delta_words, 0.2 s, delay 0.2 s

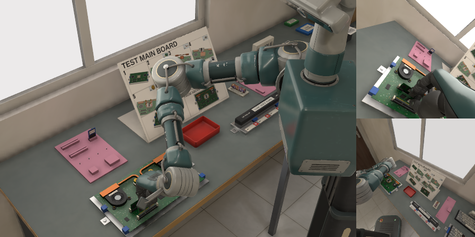R -90 933 779, -9 99 9, -64 -12 76, 0, tips 15 42 123, 24 52 125, 6 53 125, -10 43 56, -22 42 51. Base. Camera 1802, 0 63 78, 100 0 0

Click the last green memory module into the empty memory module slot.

R right 1 down 2 near 1 tipaway 2 tipleft 2 open 1t506539475i494478488m498478485r500500500l500500500 B500500500
